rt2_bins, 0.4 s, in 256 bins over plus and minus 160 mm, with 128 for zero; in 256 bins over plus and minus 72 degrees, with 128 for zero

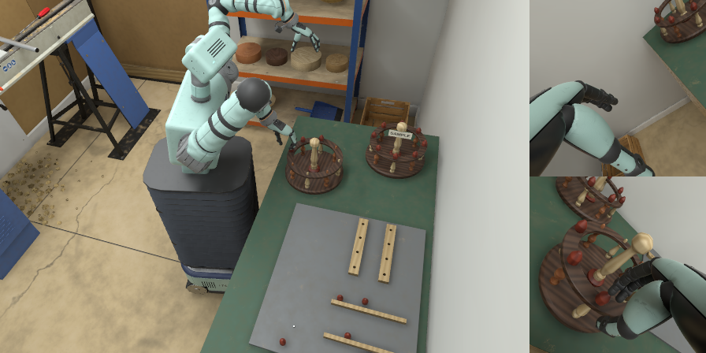R 348 -36 1007, 3 0 -100, 92 -38 3, 28, tips 12 18 104, 20 59 105, 5 60 105. L 402 371 1146, 0 0 -100, -100 0 0, 81, tips 13 10 103, 18 -89 104, 3 -90 105. Base. Camera 452 -1070 2014, -12 65 -75, 99 10 -8

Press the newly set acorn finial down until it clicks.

0 127 128 129 128 128 128 158 128 128 128 128 127 128 128 128 128 127 128 128 128 128 128 0 128 128 128 128 128 128 128 128 128 128 128 128
